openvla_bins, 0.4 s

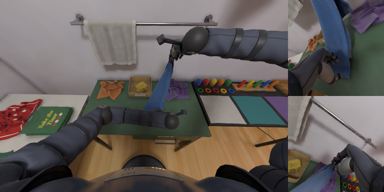R 147 -201 512, -4 34 94, 14 -93 34, 0, tips 14 35 124, 22 50 126, 5 48 126, -13 47 122, -28 49 109. L 89 146 650, -1 59 81, 42 74 -53, 35, tips 13 -21 123, 24 -71 127, 2 -72 126, -12 -70 121, -28 -71 110. Base. Head 0 52. Camera 1457, 0 -62 -79

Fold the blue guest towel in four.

128 128 128 128 128 128 0 128 128 128 128 128 128 128 128 128 128 128 128 128 128 128 130 136 139 128 125 125 96 128 128 128 127 129 127 129 129 128 128 128 128 128 128 128 128 128 128 128 128
